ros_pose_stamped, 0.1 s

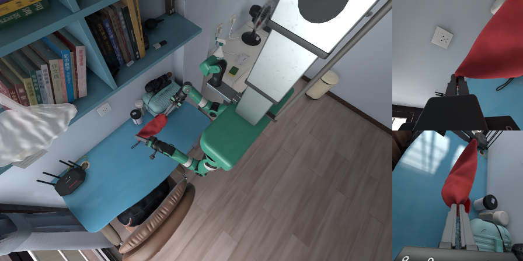R 456 97 994, 19 63 -76, 93 12 34, 4. L 464 347 990, 93 26 -25, -6 -56 -82, 3. Base. Camera -55 499 2092, 23 -37 -90, -74 -66 8
right_pose: {position: {x: 0.4560, y: 0.0969, z: 0.9944}, orientation: {x: -0.577, y: -0.738, z: -0.326, w: 0.126}}
right_gripper: {position: 0.0042}
left_pose: {position: {x: 0.4641, y: 0.3466, z: 0.9902}, orientation: {x: -0.735, y: 0.289, z: -0.491, w: 0.368}}
left_gripper: {position: 0.0030}
base: {forward: 0.0000, left: 0.0000, turn_left: 0.000}

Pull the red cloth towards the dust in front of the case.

right_pose: {position: {x: 0.4659, y: 0.1087, z: 1.0193}, orientation: {x: -0.552, y: -0.754, z: -0.338, w: 0.113}}
right_gripper: {position: 0.0006}
left_pose: {position: {x: 0.4743, y: 0.3648, z: 1.0164}, orientation: {x: -0.707, y: 0.299, z: -0.479, w: 0.425}}
left_gripper: {position: 0.0000}
base: {forward: -0.0002, left: 0.0000, turn_left: 0.000}
